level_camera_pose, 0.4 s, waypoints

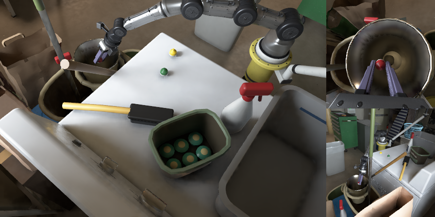R -248 900 781, -49 87 5, 67 34 66, 28. Camera 1637, 5 86 51, 100 -5 0
R438725445451587505567534566028

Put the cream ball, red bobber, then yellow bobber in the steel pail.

R435738450451587505567534566042
